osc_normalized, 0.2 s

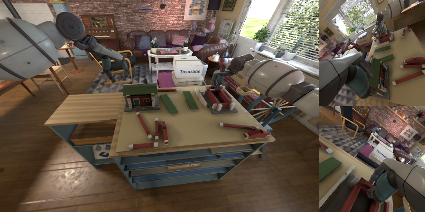R 893 -514 961, 0 -1 -100, 100 0 0, 15, tips 22 40 153, 29 75 154, 6 74 155. L 760 149 1139, 0 0 -100, -50 87 0, 31, tips 21 -32 153, 30 -83 155, 6 -83 155. Base. Head -6 42. Camera 214 -9 1415, 74 -8 -67, -11 -99 0

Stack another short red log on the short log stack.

[-0.003, -0.001, -0.027, -0.024, 0.003, 0.027, 1.00, 0.000, 0.000, 0.000, 0.000, 0.000, 0.000, 0.000, 0.000, 0.000, 0.000, 0.000, 0.000, 0.000, 0.000, 0.000, 0.48, 0.000, 0.000, 0.000, 0.000, 0.000, 0.000, 0.000, 0.000, 0.000, 0.000, 0.000, 0.000, 0.000, 0.000]
